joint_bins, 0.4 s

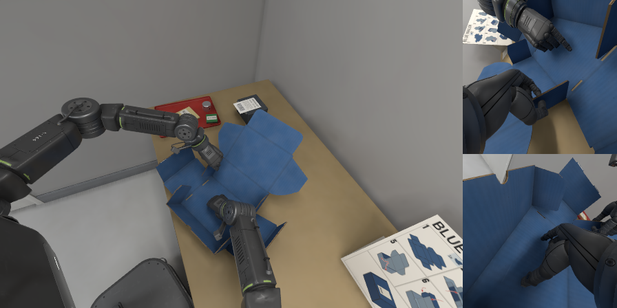R joints 78 29 -101 85 108 -43 -47, 501 -18 832, 0 0 -100, -1 100 0, 57, tips 13 -8 103, 14 86 105, 6 37 62, -8 34 55, -18 33 50. L joints 81 36 -92 81 95 -51 -51, 599 118 898, 26 16 -95, -9 99 14, 0, tips 14 -29 91, 17 -41 91, 5 -38 55, -8 -34 48, -18 -34 44. Torso joints 708. Base. Camera 351 -241 1571, 40 42 -81, 75 -66 2

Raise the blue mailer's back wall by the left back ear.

128 128 128 127 128 128 128 131 128 128 128 128 127 128 128 128 128 128 128 128 128 128 128 136 135 109 162 102 132 165 0 128 128 128 128 128 128 128 128 128 128 127 127 128 128 128 128 128 128 128
